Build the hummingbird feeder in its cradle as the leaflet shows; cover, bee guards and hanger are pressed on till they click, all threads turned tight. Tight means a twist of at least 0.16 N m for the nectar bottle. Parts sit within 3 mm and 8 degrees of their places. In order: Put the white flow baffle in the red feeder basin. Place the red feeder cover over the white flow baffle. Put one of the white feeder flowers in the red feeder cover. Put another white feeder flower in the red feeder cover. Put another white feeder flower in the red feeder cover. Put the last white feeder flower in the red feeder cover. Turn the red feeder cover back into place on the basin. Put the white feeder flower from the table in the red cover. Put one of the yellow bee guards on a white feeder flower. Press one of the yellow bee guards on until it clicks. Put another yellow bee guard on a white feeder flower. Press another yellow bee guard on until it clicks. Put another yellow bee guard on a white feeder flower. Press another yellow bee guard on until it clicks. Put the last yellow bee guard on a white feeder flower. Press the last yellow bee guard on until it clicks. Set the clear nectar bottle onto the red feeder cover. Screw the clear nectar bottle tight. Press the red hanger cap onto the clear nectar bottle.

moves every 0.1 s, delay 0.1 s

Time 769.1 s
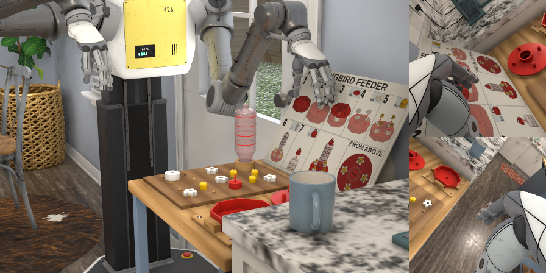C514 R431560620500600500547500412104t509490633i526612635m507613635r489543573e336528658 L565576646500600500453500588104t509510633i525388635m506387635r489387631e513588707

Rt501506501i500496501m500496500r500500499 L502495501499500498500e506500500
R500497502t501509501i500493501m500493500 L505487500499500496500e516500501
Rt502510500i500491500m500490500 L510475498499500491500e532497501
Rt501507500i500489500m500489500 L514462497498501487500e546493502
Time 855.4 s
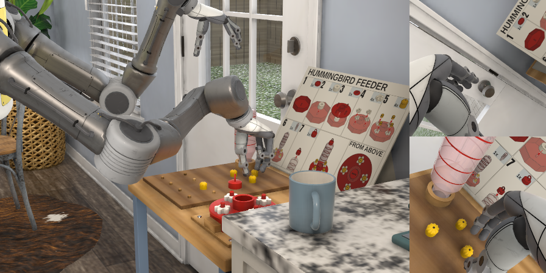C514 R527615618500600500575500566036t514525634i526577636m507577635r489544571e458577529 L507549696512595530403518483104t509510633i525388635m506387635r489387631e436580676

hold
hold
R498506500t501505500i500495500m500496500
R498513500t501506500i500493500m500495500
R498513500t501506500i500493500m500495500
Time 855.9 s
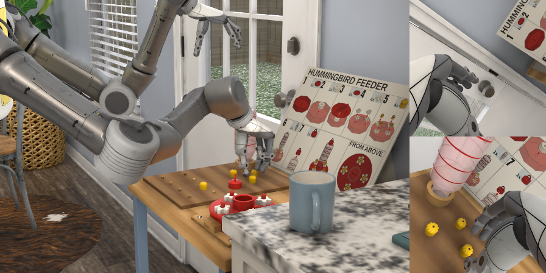C514 R527616617500600500575500566034t514525634i526576636m507576635r489544571e458578528 L507549696512595530403518483104t509510633i525388635m506387635r489387631e436580676

R499509500t501505500i500493500m500495500
Rt501504500i500493500m500495500
R498501500t501505500i500493500m500495500
Rt501505500i499492499m500495500
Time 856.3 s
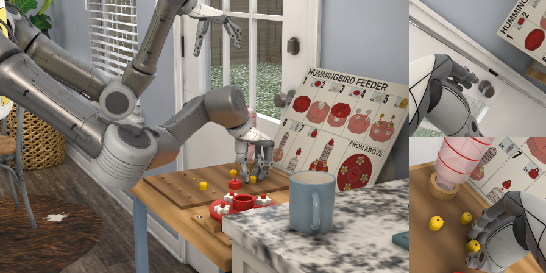C514 R527621617500600500575500566019t516533634i526567636m507569636r489544571e457580529 L507549696512595530403518483104t509510633i525388635m506387635r489387631e436580676

Rt501505500i499493499m500495500
Rt500500499i499498499m500494500
Rt500500499m500494499
R499498501t501505499i500496499m500499499
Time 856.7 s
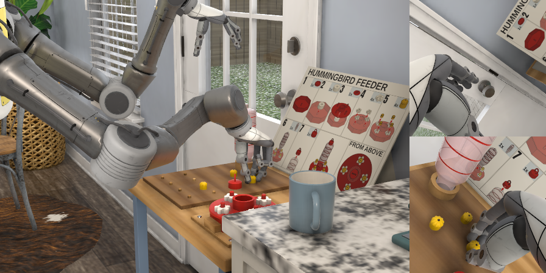C514 R526621617500600500575500566012t516535635i526562636m507563636r489544571e457580529 L507549696512595530403518483104t509510633i525388635m506387635r489387631e436580676

R499491500t501511498i500495499m500499499r500500499
R498482498t502513497i499494499r500500497
R495473486500499500500t501511497m499497498
R490470473t501509498i498493498m499496498r500500497
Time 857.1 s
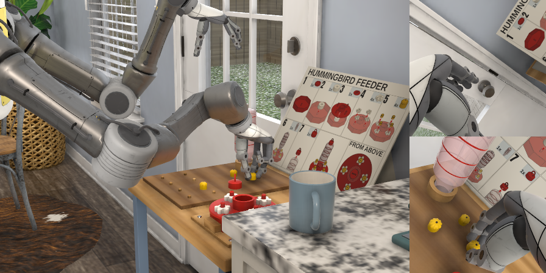C514 R526618617500600500575500566010t516536635i526562636m507563636r490544570e457578528 L507549696512595530403518483104t509510633i525388635m506387635r489387631e436580676

R486474459t501509497r500500497
R483481451t501511497i498492497m500495498r500500497e486485455
R482487448t501513496r500500497
R481491447500499501500t501513496i498492497r500501497
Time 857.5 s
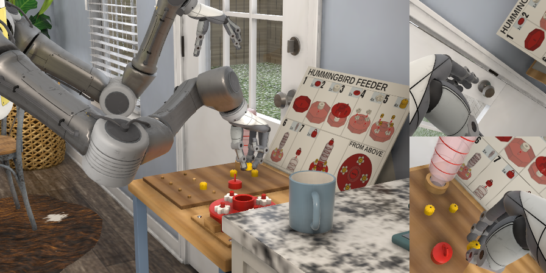C514 R522607602501600500575499566010t516536634i526562636m506563635r490544566e454573512 L507549696512595530403518483104t509510633i525388635m506387635r489387631e436580676

R481494447t501513496r500501497
R482496447t501513496r500501497
R483498451t501513496
R485499457499499501500t501513496r499501498
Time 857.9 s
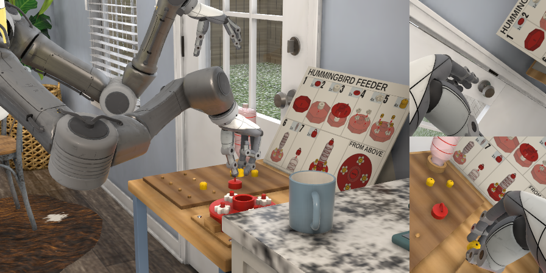C514 R515605579500600501574499567009t516536634i526562636m506563635r489545562e443567493 L507549696512595530403518483104t509510633i525388635m506387635r489387631e436580676

R488499469t501513496r499502499
R492499481t501513496
R496499491500500500500t501513496
Rt500513496
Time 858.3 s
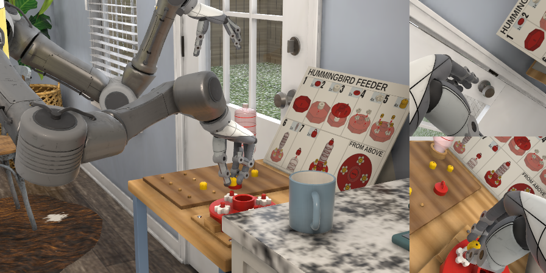C514 R511605565500600500574500568009t516536634i526562636m506563635r489547560e434562482 L507549696512595530403518483104t509510633i525388635m506387635r489387631e436580676

Rt500513496
Rt500512496
R499500501t500512496
R498504501t500512496
R498508501t500513496
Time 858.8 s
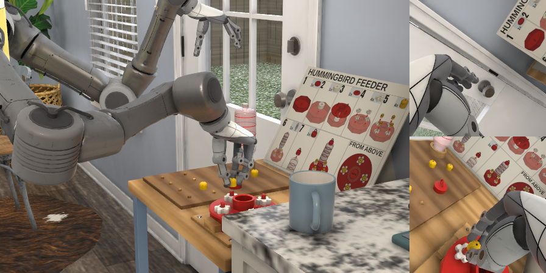C514 R511605564500600500574500568009t516536634i526562636m506563635r489547560e433561482 L507549696512595530403518483104t509510633i525388635m506387635r489387631e436580676

R499508500t500513497
R499505501t500512497
R499503501t500513496
R499503501t500513496
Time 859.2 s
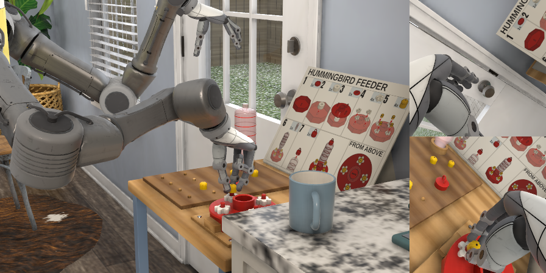C514 R511608564500600500574500568010t516536635i526562636m506563635r489547560e433563482 L507549696512595530403518483104t509510633i525388635m506387635r489387631e436580676

R499504500t500513496
R499505500t500512496
Rt500512496i499491497
Rt500512496
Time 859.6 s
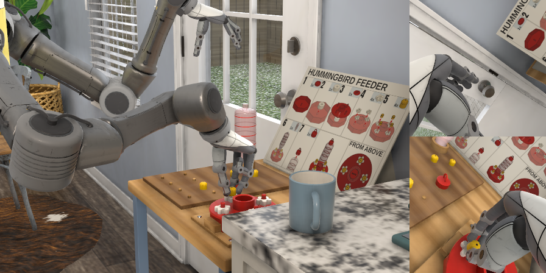C514 R511610565500600500574500568009t516536634i526562636m506563635r489547560e433564482 L507549696512595530403518483104t509510633i525388635m506387635r489387631e436580676

Rt500512496
Rt499512496i498492497
Rt500509498i498494498m500497499
Rt500503499i499498499m500499499
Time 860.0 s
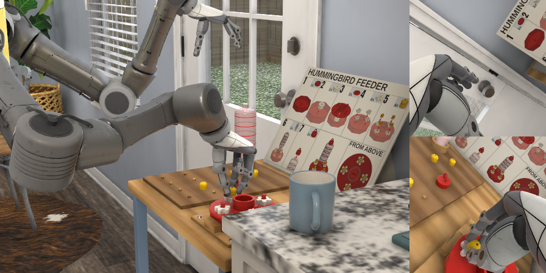C514 R511610564500600500574500568009t516537634i527561636m506563635r489547560e433564482 L507549696512595530403518483104t509510633i525388635m506387635r489387631e436580676

R499498501t500499500i500501500m500501500
hold
Ri500501500m500501500
Rt500499500i500501500m500501500
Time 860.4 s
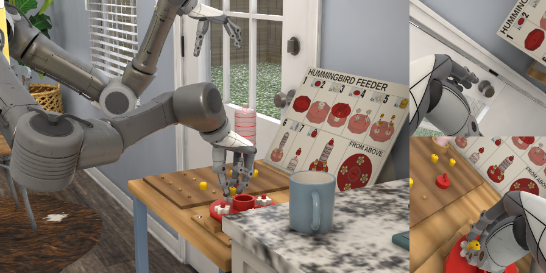C514 R511610565500600500574500568012t516535634i527562636m507564635r489547560e433564482 L507549696512595530403518483104t509510633i525388635m506387635r489387631e436580676

Rt500497500i500503500m500503500
R498498500t499493500i500508499m500506500r500499503
R498497500t499491500i499512499m500509500r501497506
R499493501t499492500i499511500m500510500r501497507
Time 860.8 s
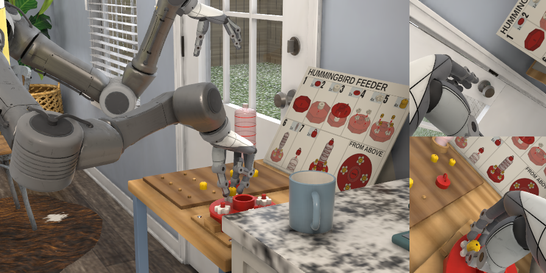C514 R511610564500600500574500568018t515532634i527566636m507567635r489547561e433564482 L507549696512595530403518483104t509510633i525388635m506387635r489387631e436580676

R500490502t499496500i499507500r500498507
R502488504r500500505
R504487506r500500503
R509491511r500500502
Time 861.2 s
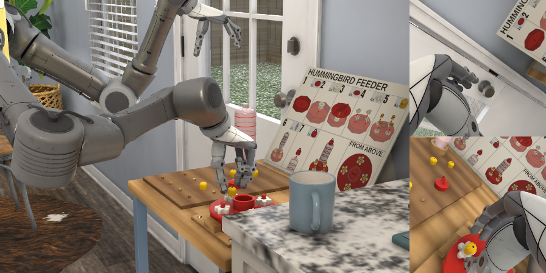C514 R511607565500600500574500568036t514524634i526577635m507577635r489543569e434563482 L507549696512595530403518483104t509510633i525388635m506387635r489387631e436580676

R512496514
R509500511
R504503506
R500506501
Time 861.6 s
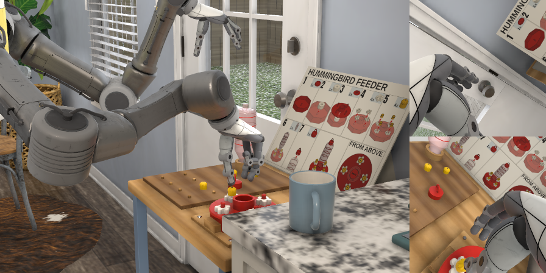C514 R515605569500600500574500568036t514524634i526577635m507577635r489543571e438563487 L507549696512595530403518483104t509510633i525388635m506387635r489387631e436580676

R499507500
R499509500
R499512500
R499513500
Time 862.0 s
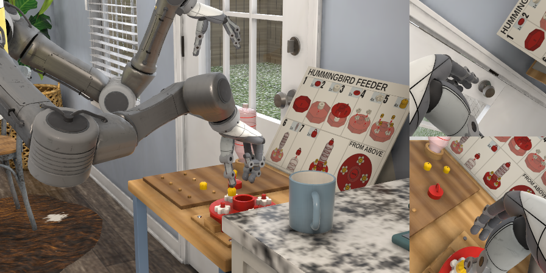C514 R516606570500600500574500568036t514525634i526577635m507577635r489543571e439564487 L506549696513595530403518483104t509510633i525388635m506387635r489387631e436580676

R499513499
R499513499
hold
hold
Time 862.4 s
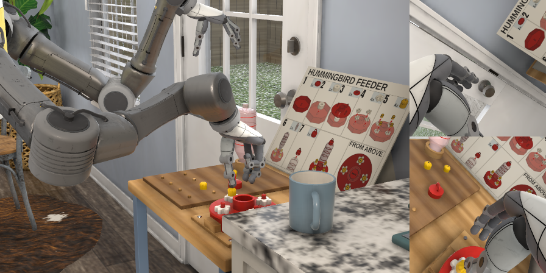C514 R516606570499600499574501568036t514525634i526577635m507577635r489543571e439564488 L506549696513595530403518483104t509510633i525388635m506387635r489387631e436580676

R499507499
R499501499
R499494500
R500487504
R503484520
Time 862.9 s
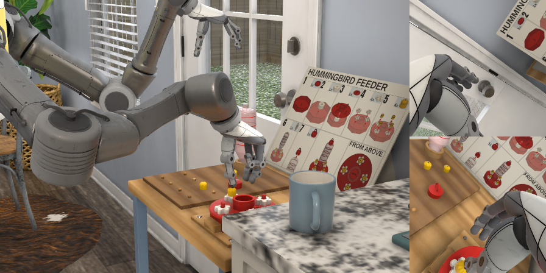C514 R516606569499600499574501567036t514525634i526577635m507577635r489543571e439564487 L507550696512595530403518483104t509510633i525388635m506387635r489387631e436580676

R506486537500499499500
R510492549
R512497553500499500500
R513500554
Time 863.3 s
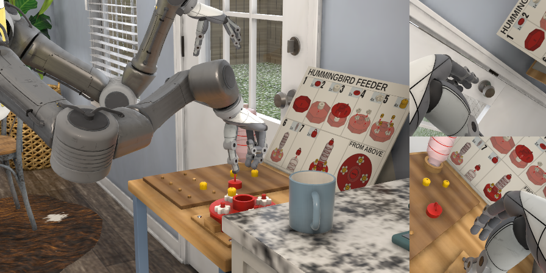C514 R519601582500600500573500568036t514524634i526577635m507577635r489543571e447565496 L506549696512595530403518483104t509510633i525388635m506387635r489387631e436580676

R512501553500499499500
R511503553
R511506553
R511510553500499499500
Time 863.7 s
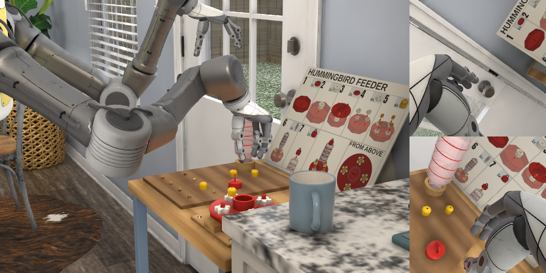C514 R524602604499600500572501569036t514524634i526577635m507577635r489543571e458569515 L507549696512595530403518483104t509510633i525388635m506387635r489387631e436580676

R511514550
R509520542
R506523531
R503521518
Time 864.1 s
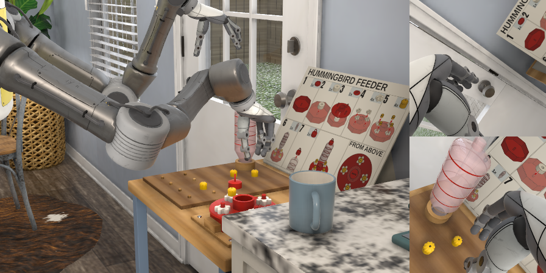C514 R528608625499600499572501570036t514525634i526577635m507577635r489543571e463572534 L507549696512595530403518483104t509510633i525388635m506387635r489387631e436580676

R501516507501499499500
R499510501
hold
hold
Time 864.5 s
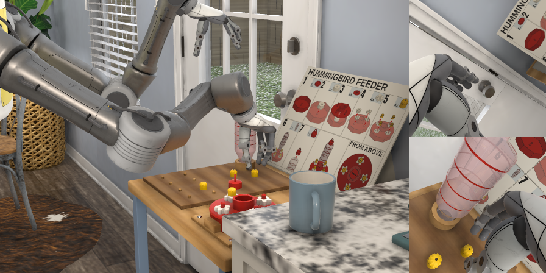C514 R529615630499600500571501570036t514525634i526577635m507577635r489543571e462575539 L507549696512595530403518483104t509510633i525388635m506387635r489387631e436580676

hold
R499506500t501504500i500497500m500497500
R499512499t501506500i500496500m500495500
R498513499i500496500
